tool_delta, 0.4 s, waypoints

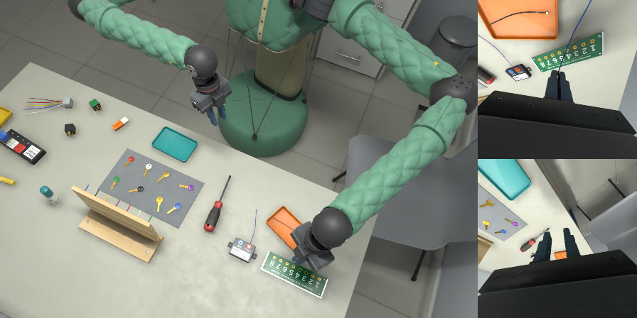R -53 933 637, 18 97 -19, 73 0 68, 24. L 170 1008 230, -23 97 -12, 49 0 -87, 3. Camera 1108, 1 88 47, 100 -1 0

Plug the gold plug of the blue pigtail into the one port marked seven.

R500500500 L485474514513500549497
